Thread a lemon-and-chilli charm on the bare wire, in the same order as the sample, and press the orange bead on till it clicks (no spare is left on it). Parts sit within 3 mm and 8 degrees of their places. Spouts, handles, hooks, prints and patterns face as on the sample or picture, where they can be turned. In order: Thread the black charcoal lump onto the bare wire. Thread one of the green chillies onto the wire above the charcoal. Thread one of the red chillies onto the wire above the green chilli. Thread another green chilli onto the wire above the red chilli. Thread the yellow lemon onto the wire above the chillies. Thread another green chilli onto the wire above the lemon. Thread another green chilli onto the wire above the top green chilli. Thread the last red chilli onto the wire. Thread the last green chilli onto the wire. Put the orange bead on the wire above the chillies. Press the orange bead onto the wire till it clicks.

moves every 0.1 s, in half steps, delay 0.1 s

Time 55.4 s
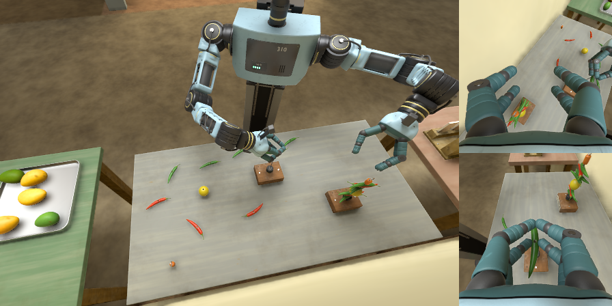C559 R543661351581557514517500401000t519494631i519507631m481512631r481487631e468660407 L595625322444564448432500573055t519535631i519464631m481465631r481535631e663623409

hold
R499520503
R499540503
R501566502
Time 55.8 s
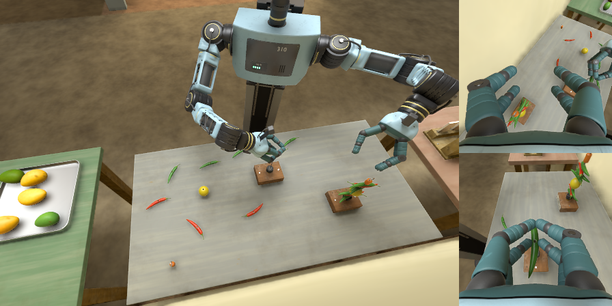C559 R543664351581557514517500401000t519494631i519507631m481512631r481487631e468661408 L595625322444564448432500573055t519535631i519464631m481465631r481535631e663623409

R501582502
R501596502
R499598503
R499594503
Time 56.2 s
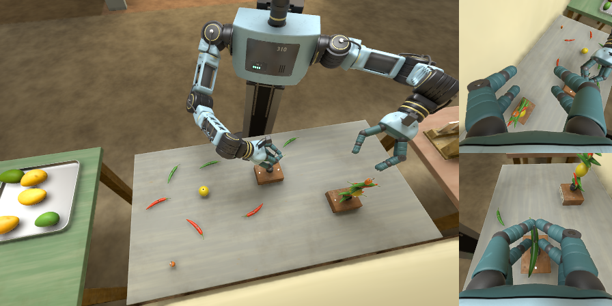C559 R543679351581557514517500401000t519494631i519507631m481512631r481487631e468666411 L595625322444564448432500573055t519535631i519464631m481465631r481535631e663623409

R499584503
R501566502
R501544502
R499524503
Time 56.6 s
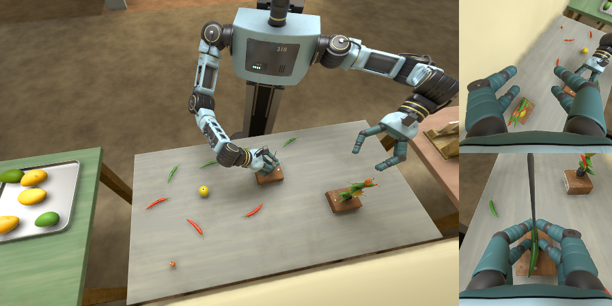C559 R543691351581557514517500401000t519494631i519507631m481512631r481487631e470670413 L595625322444564448432500573055t519535631i519464631m481465631r481535631e663623409

R499510503
hold
hold
Rt500499500i500499499m500497499r500503499 L485516500500502500500t500495500i500505501m500505500r500495500
R499500503t500491501i500507500m500505500r500497500 L469532498498504501500
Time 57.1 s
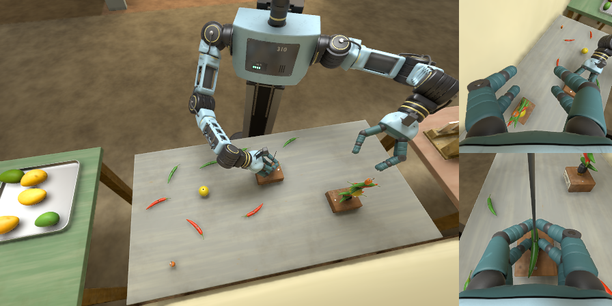C559 R543692351581557514517500401000t519494631i519507631m481512631r481487631e470670414 L595625322444564448432500573055t519535631i519464631m481465631r481535631e663623408

R498498501t500483501i500517501m500512501r500489501 L448556493498506501500t500495500i500505500m500505500r500495500
R496496501t500481500i500519500m500515500r500487500 L432572491497508503500t500495500i500505500m500505500r500495500
R485486500498502501500i500514500r500489500 L420584489497508503500t500498500i500503500m500503500r500497500
R467478498498504501500i500508500 L416590489497508503500t500494499i500509499m500508499r500492499
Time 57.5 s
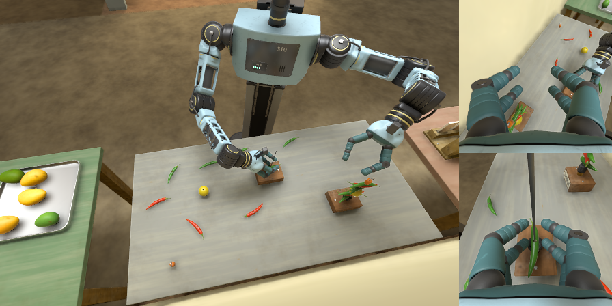C559 R543692351581557514517500401029t519477631i519522631m481523631r481477631e469670414 L586635320441563450435500576043t519529631i519470631m481471631r481530631e661627405

R439466499498510501500t500498500 L414592490t500497499i500503499m500503499r500497499
R416460506501516502500m500501500 L412592490498506501500t500499500i500501500m500501500r500499500
R400470525501522502500 L412590490498506501500m500498500
R397488550501526502500e410520582 L412590490497506503500
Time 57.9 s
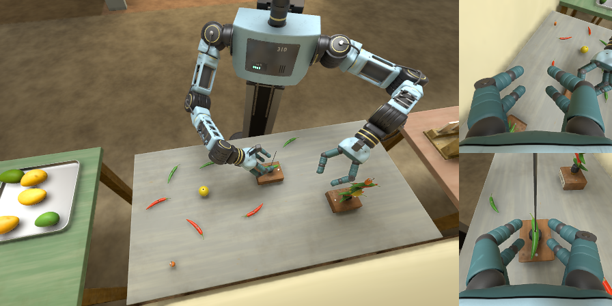C559 R530685351581558506508500400038t519473631i519527631m481527631r481473631e460670418 L569653317438562452438500579036t519526631i519474631m481474631r481526631e655634398

R412508581501526502500 L414590490497504503500t500501500
R429516602500524504500 L414592490497504503500
R445510609501518508500 L414592490498506501500
R453500603502514510500 L413592488498506501500
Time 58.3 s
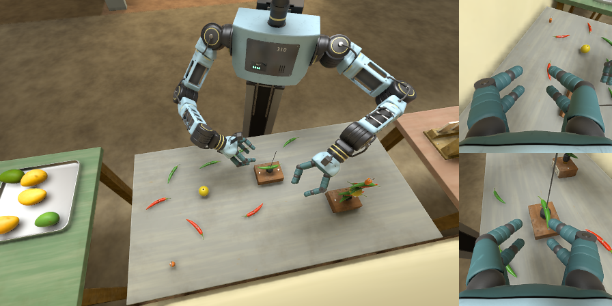C559 R517686364580560494493499400038t519473631i519527631m481527631r481473631e445674438 L556666316436561453441500580038t519527631i519473631m481473631r481527631e647642391

R461494580502508510500 L415592487496506501500
R469494556503506507500 L414592485497504503500
R480496530 L417592486497506503500e430544472
L419590485497506503500e427540475
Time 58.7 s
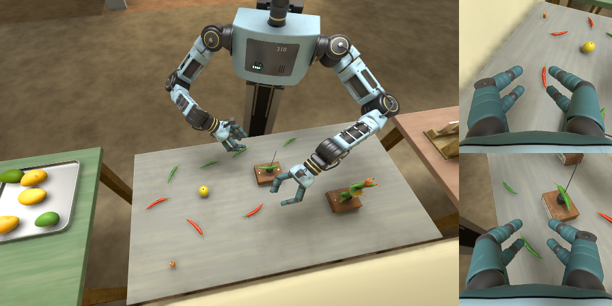C559 R510685377576564490487500401038t519473631i519527631m481527631r481473631e437672449 L540682313434560455444500583038t519527631i519473631m481473631r481527631e635651385

L423588486497508503500
L432580487497508503500
L448562489497506503500
L466544490496504501500
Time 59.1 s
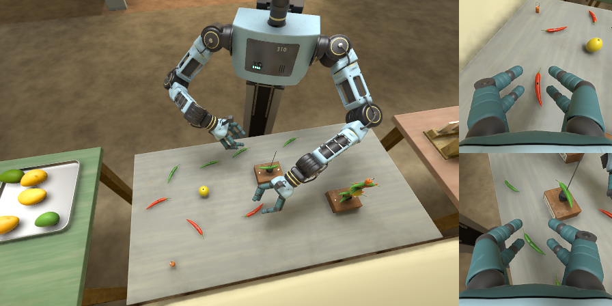C559 R510685378576565490487500401038t519473631i519527631m481527631r481473631e437671449 L526698310430557458449500586038t519527631i519473631m481473631r481527631e623657382

L483524494498502501500
hold
hold
hold
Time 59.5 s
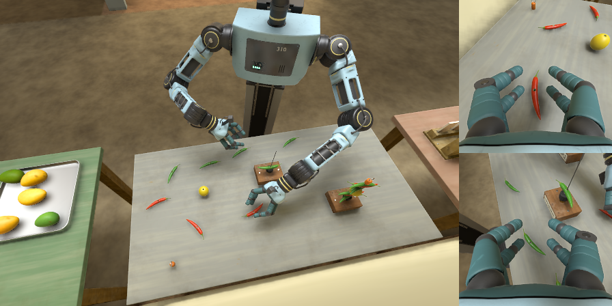C559 R510685378576565491487500401038t519473631i519527631m481527631r481473631e437671449 L524701309429557458449500586038t519527631i519473631m481473631r481527631e620658382

hold
hold
hold
R503502501
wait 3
L500512500t500495500i500505500m500504500r500495500
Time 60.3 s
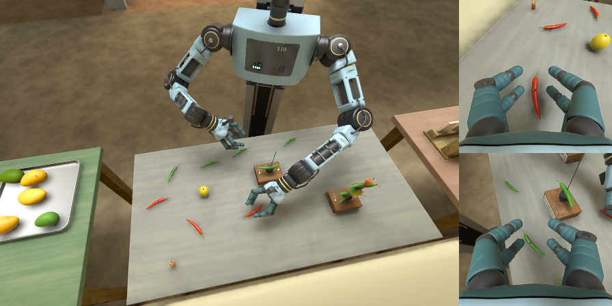C559 R510685378576565491487500401038t519473631i519527631m481527631r481473631e437672449 L524701309429557458449500586038t519527631i519473631m481473631r481527631e620658382

L497526499500498500500
L495536498t500495500i500505500m500504500r500495500
L495536498t500499500i500502500m500502500r500498500
L497530499t500495499i500507498m500507499r500493498
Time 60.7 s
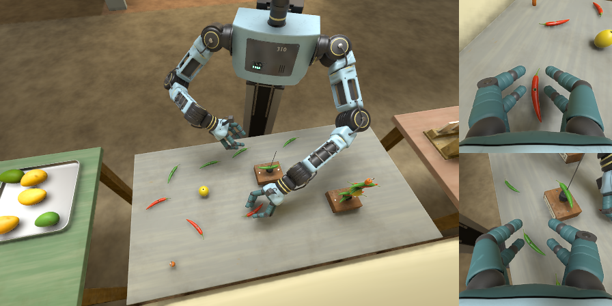C559 R510685378576565491487500401038t519473631i519527631m481527631r481473631e437672449 L523706309429557458449500586028t519522631i519478631m481477631r481522631e618660382

L497522499t500498500i500503500m500502500r500497500
Lt500495498i500508498m500507498r500492498
Lt500501501i500498501m500499501r500503501
L501506502500500500500
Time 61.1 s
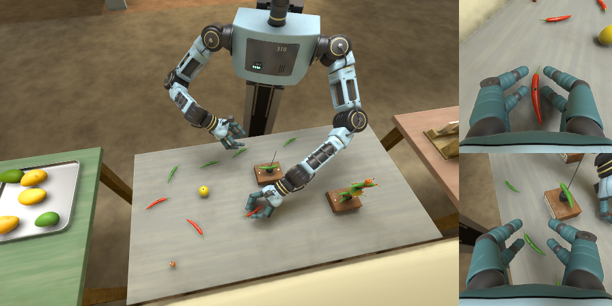C559 R510685378576565491487500401038t519473631i519527631m481527631r481473631e437671449 L523708308429557458449500586019t519518630i519483630m481482630r481518630e617661382

Lt500503501m500497501r500505501
Lm500496501
Lt500494500i500505500m500502501r500498501
L498506501t500495500i500505500
L497504499t500495500i500505500m500503501r500497501
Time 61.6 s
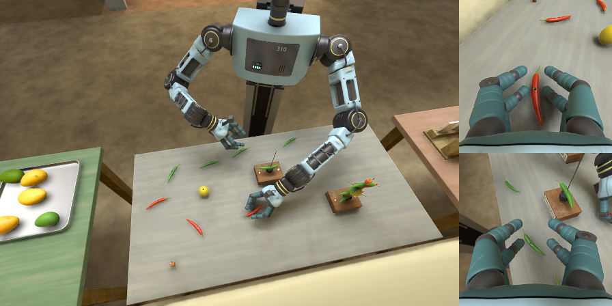C559 R510685378576565491487500401038t519473631i519527631m481527631r481473631e437672449 L523708308429556457449500586018t519517631i519483631m481482631r481518631e617661382

L497506497t500495500i500505500m500504500r500496500
L497506497t500495500i500505500m500505500r500495500
Lt500495500i500505500m500505500r500495500
L498506501t500495500i500505500m500505500r500495500
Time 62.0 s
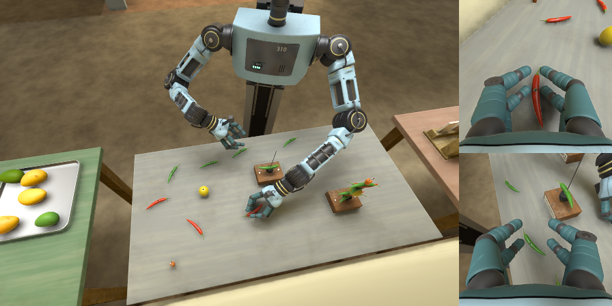C559 R510685378576565491487500401038t519473631i519527631m481527631r481473631e437672449 L522708308429557458449500586007t519511631i519488631m481486631r481515631e616661382

L498506501t500495500i500505500m500505500r500495500
L497506499t500495500i500505500m500501500r500499500
L496506500t500496500i500505500
Lt500498499i500504498m500506498r500494498
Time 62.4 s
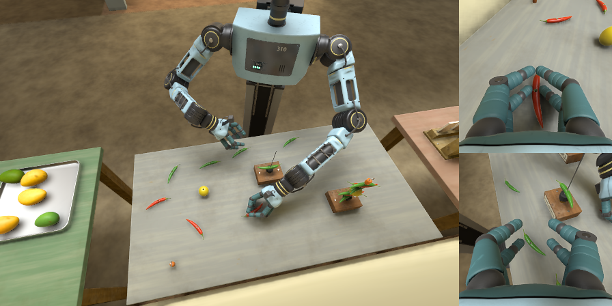C559 R510685378576565491487500401038t519473631i519527631m481527631r481473631e437672449 L522708308429557458449500586000t519506632i519493631m481487631r481514631e615661382

Lt500495497i500508496m500511496r500489496
L498504501t500498498i500503498m500506498r500494498
L499490503500502500500i500503498m500506498
L500470504500506500500
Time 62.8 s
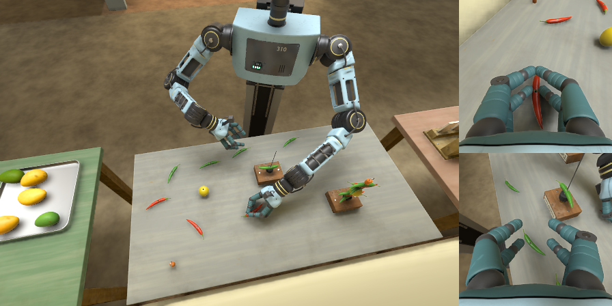C559 R510685378576565491487500401038t519473631i519527631m481527631r481473631e437672449 L521708308429557458449500586000t519506631i519493631m481488631r481513631e615661382

L505436513e529472491
L508410525500506500500
L512394536
L515390543
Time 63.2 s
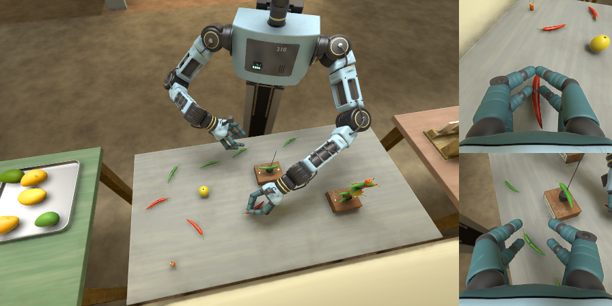C559 R510685378576564491487500401038t519473631i519527631m481527631r481473631e437671449 L522694311428557460451500587000t519506630i519493630m481488631r481513631e621656381

L518388549
L520390555
L522394560500504500500
L525396563500510500500e551458509
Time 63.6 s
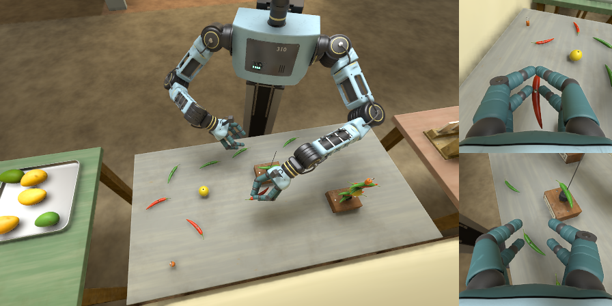C559 R510685378576564491487500401038t519473631i519527631m481527631r481473631e437671449 L526675319428557460452500588000t519506630i519493630m481488631r481513631e630650382

L530404570501518502500e553456513
L534410575501524502500e555458519
L540424583500532500500e555462525
L542436589500536500500
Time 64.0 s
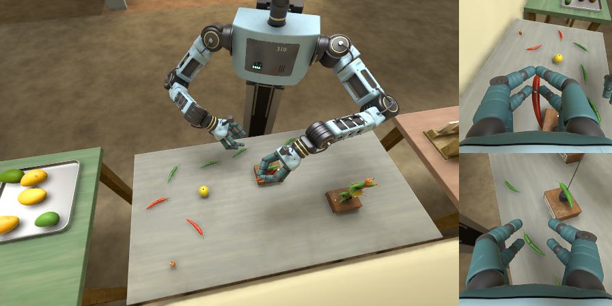C559 R510685378576564491487500401038t519473631i519527631m481527631r481473631e437672449 L531660330424556467460500592000t519506630i519493630m481488631r481513631e640643385

L544460592500536500500
L542480589502532499500
L534496575502524499500
L524504555501516502500
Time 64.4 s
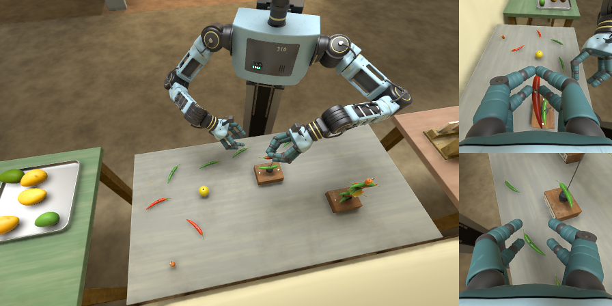C559 R510685378576564491487500401038t519473631i519527631m481527631r481473631e437672449 L538654345420557482479501598000t519506630i519493630m481488631r481513631e649639391

L513506533
L506504515500504500500
hold
hold
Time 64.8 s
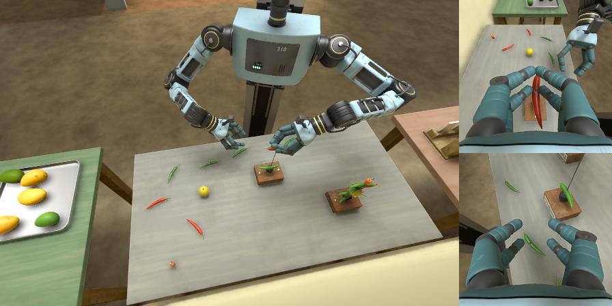C559 R510685378576565491487500401038t519473631i519527631m481527631r481473631e437672449 L540654351419556486484500599000t519506630i519493630m481488631r481513631e651639394

hold
L501510502
L501518502
L501526502
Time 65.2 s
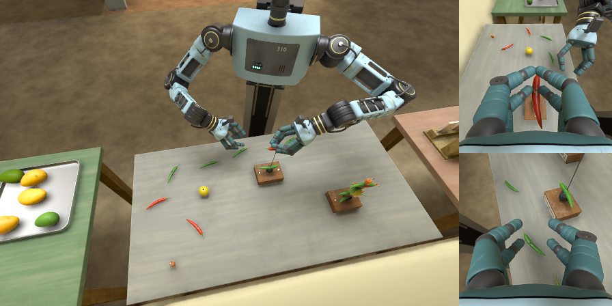C559 R510685378576565491487500401038t519473631i519527631m481527631r481473631e437672449 L540655351419557487484500599000t519506630i519493630m481488631r481513631e651639394

L501528502
L501528502
L501528502
L501520502
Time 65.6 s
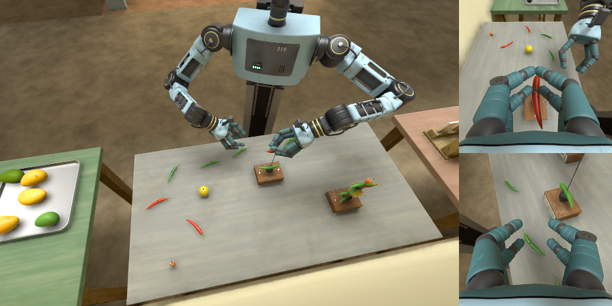C559 R510685378576565491487500401038t519473631i519527631m481527631r481473631e437672449 L540660351419557486484500599000t519506630i519493630m481488631r481513631e651640395

L501512502
hold
hold
hold
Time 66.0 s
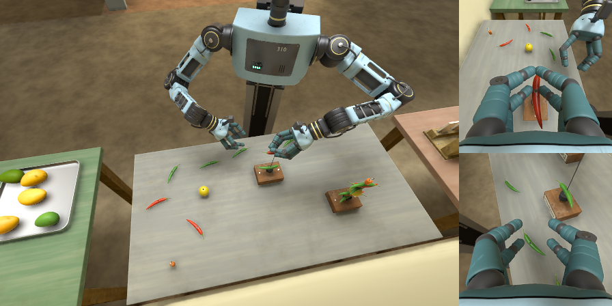C559 R510685378576565491487500401038t519473631i519527631m481527631r481473631e437672449 L540661351419557487484500599000t519506630i519493630m481488631r481513631e651641395

L501524502
L501550502
L501582502
L501600502
L499610503
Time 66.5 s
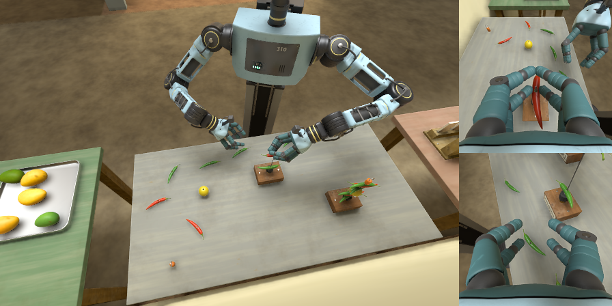C559 R510685378576565491487500401038t519473631i519527631m481527631r481473631e437672449 L540672351419557487484500599000t519506630i519493630m481488631r481513631e651644396

L499606503e494528507
L499586503i500503499
L501562502
L501534502
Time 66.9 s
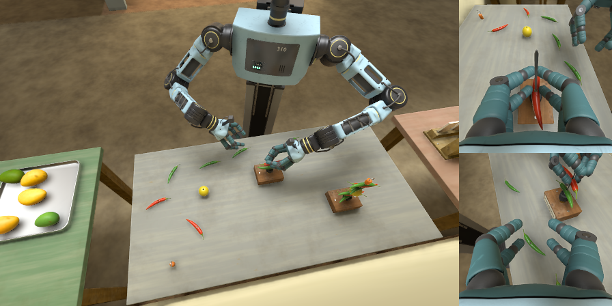C559 R510685378576565491487500401038t519473631i519527631m481527631r481473631e437672449 L540686351419556487484500599000t519506630i519493630m481488631r481513631e650648397

L501516502
hold
hold
hold
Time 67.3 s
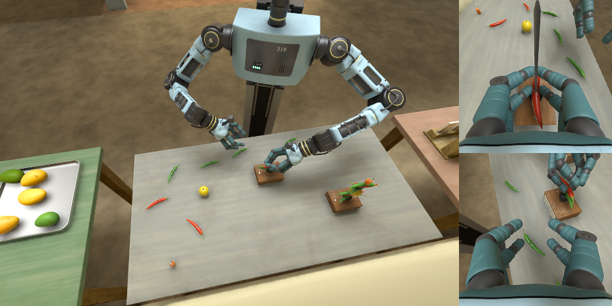C559 R510685378576565491487500401038t519473631i519527631m481527631r481473631e437672449 L540689351419557486484500599000t519506630i519493630m481488631r481513631e650649397

R510504504499496498500 L501502502t500501500i500500499m500503499r500497499
R520506507499492498500 L501500502t500514502i500487502m500490501r500509501
R537510511499488498500 Lt500528501i500472501m500477500r500522500
R549512515499484498500 L501496502t500528501i500469501m500474500r500526500
R561514518499478498500 L512488504t500521499i500477499m500480499
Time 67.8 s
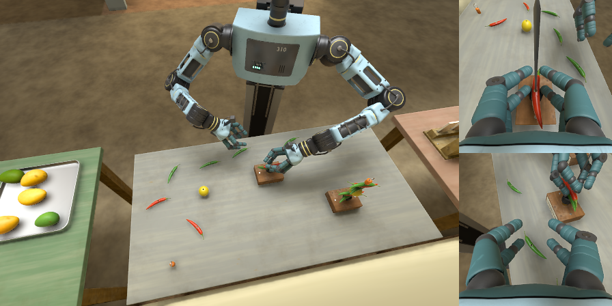C559 R515686379577564495494500400038t519473631i519527631m481527631r481473631e440673447 L541689351419557486484500599041t519530632i519472632m481471632r481529632e650649397

R568514520499474496500 L526476505
R574514522500474496500 L547458505501500497500
R575514521500474496500 L564442502
R575514521500474496500 L575424498502500495500
